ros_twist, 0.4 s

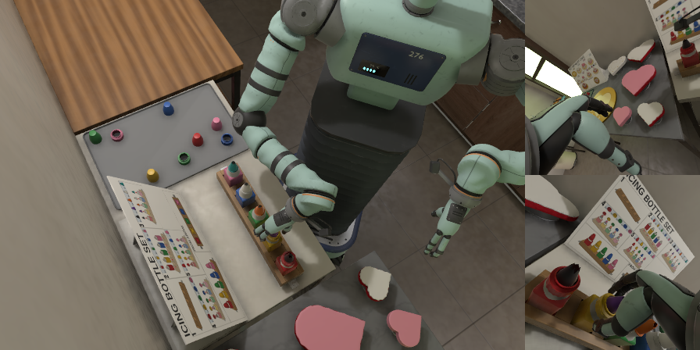R 456 -145 107, 0 -1 -100, 57 -82 0, 46, tips 13 10 104, 18 68 105, 3 68 105. L 374 211 245, 0 0 -100, -100 0 0, 81, tips 13 10 103, 18 -89 104, 3 -90 105. Base. Camera 800 -135 1137, -44 -8 -90, -31 95 7

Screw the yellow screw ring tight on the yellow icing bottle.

right_twist: {linear: {x: -0.004, y: 0.002, z: 0.004}, angular: {x: 0.01, y: -0.01, z: 1.95}}
right_gripper: {position: 0.045}
right_thumb: {thumb_x: 0.000, thumb_y: 0.000, thumb_z: 0.000}
right_index: {index_x: 0.000, index_y: 0.000, index_z: 0.000}
right_middle: {middle_x: 0.002, middle_y: 0.000, middle_z: 0.000}
left_twist: {linear: {x: 0.000, y: -0.002, z: 0.000}, angular: {x: 0.00, y: 0.00, z: 0.00}}
left_gripper: {position: 0.081}
left_thumb: {thumb_x: 0.000, thumb_y: 0.000, thumb_z: 0.000}
left_index: {index_x: 0.000, index_y: 0.000, index_z: 0.000}
left_middle: {middle_x: 0.000, middle_y: 0.000, middle_z: 0.000}
cmd_vel: {linear: {x: 0.000, y: 0.000}, angular: {z: 0.000}}
